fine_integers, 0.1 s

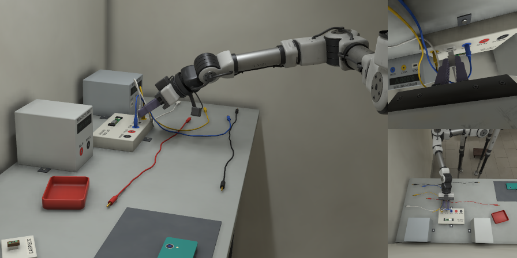R 890 -165 72, 76 13 -63, -17 98 -1, 15. Camera 303 1064 524, 31 -89 -34, -93 -35 6
88984,-16535,7235,-2027,22491,800,1471

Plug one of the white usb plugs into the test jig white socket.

88992,-16531,6388,-2016,22495,805,0
